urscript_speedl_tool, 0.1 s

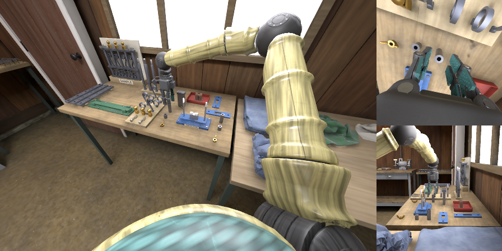R -125 423 704, 0 100 0, 32 0 95, 44. Base. Head -21 42. Camera 514, 0 67 74, 100 0 0

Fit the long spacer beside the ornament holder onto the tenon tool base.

speedl(in_tool([-0.002, -0.002, 0.043, 0.00, 0.00, 0.00]), a=5)
rq_move(155)
set_base([0.000, 0.000, 0.00])
set_head([0.00, 0.00])
